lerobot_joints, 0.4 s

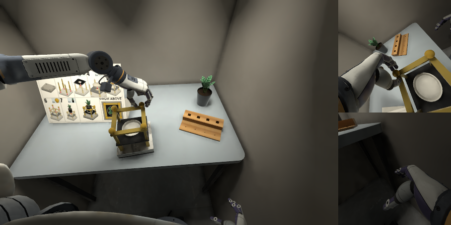R joints -50 2 0 108 -51 -3 113, 258 -201 672, 50 50 -70, 71 -71 0, 96, tips 15 -12 123, 21 106 124, 4 106 125, -13 107 122, -28 104 102. L joints 109 60 -118 106 116 -45 -33, 519 214 1007, 0 1 -100, -41 91 1, 30, tips 15 -24 124, 24 -69 125, 6 -69 126, -10 -41 65, -21 -39 59. Torso joints 720. Base. Camera 127 15 1429, 65 13 -75, 19 -98 0
{"right_j1.pos": -50.4, "right_j2.pos": 1.6, "right_j3.pos": -0.1, "right_j4.pos": 107.7, "right_j5.pos": -51.0, "right_j6.pos": -2.6, "right_j7.pos": 112.8, "right_grip.pos": 100, "right_thumb_x.pos": 15.0, "right_thumb_y.pos": -12.1, "right_thumb_z.pos": 123.1, "right_index_x.pos": 21.1, "right_index_y.pos": 105.7, "right_index_z.pos": 124.2, "right_middle_x.pos": 4.0, "right_middle_y.pos": 106.3, "right_middle_z.pos": 125.3, "right_ring_x.pos": -12.5, "right_ring_y.pos": 106.7, "right_ring_z.pos": 121.6, "right_little_x.pos": -28.1, "right_little_y.pos": 104.4, "right_little_z.pos": 102.2, "left_j1.pos": 109.3, "left_j2.pos": 60.0, "left_j3.pos": -117.8, "left_j4.pos": 105.7, "left_j5.pos": 115.9, "left_j6.pos": -44.5, "left_j7.pos": -33.1, "left_grip.pos": 31, "left_thumb_x.pos": 14.8, "left_thumb_y.pos": -24.4, "left_thumb_z.pos": 124.3, "left_index_x.pos": 23.6, "left_index_y.pos": -69.3, "left_index_z.pos": 125.2, "left_middle_x.pos": 6.1, "left_middle_y.pos": -69.4, "left_middle_z.pos": 125.6, "left_ring_x.pos": -9.9, "left_ring_y.pos": -40.5, "left_ring_z.pos": 65.0, "left_little_x.pos": -21.3, "left_little_y.pos": -39.1, "left_little_z.pos": 59.1, "t1.pos": 719.9, "forward.pos": 0.0, "left.pos": 0.0, "turn_left.pos": 0.0}

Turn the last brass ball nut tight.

{"right_j1.pos": -50.3, "right_j2.pos": 1.5, "right_j3.pos": 0.0, "right_j4.pos": 107.6, "right_j5.pos": -51.1, "right_j6.pos": -2.5, "right_j7.pos": 112.8, "right_grip.pos": 100, "right_thumb_x.pos": 14.9, "right_thumb_y.pos": -12.0, "right_thumb_z.pos": 123.1, "right_index_x.pos": 21.1, "right_index_y.pos": 105.6, "right_index_z.pos": 124.3, "right_middle_x.pos": 3.9, "right_middle_y.pos": 106.3, "right_middle_z.pos": 125.3, "right_ring_x.pos": -12.6, "right_ring_y.pos": 106.7, "right_ring_z.pos": 121.6, "right_little_x.pos": -28.2, "right_little_y.pos": 104.3, "right_little_z.pos": 102.2, "left_j1.pos": 115.0, "left_j2.pos": 61.1, "left_j3.pos": -123.8, "left_j4.pos": 117.2, "left_j5.pos": 80.4, "left_j6.pos": -40.0, "left_j7.pos": 25.0, "left_grip.pos": 32, "left_thumb_x.pos": 15.0, "left_thumb_y.pos": -24.3, "left_thumb_z.pos": 124.4, "left_index_x.pos": 23.6, "left_index_y.pos": -69.4, "left_index_z.pos": 125.2, "left_middle_x.pos": 6.0, "left_middle_y.pos": -69.9, "left_middle_z.pos": 125.7, "left_ring_x.pos": -9.9, "left_ring_y.pos": -40.5, "left_ring_z.pos": 65.2, "left_little_x.pos": -21.1, "left_little_y.pos": -39.4, "left_little_z.pos": 59.2, "t1.pos": 720.9, "forward.pos": 0.0, "left.pos": 0.0, "turn_left.pos": 0.0}
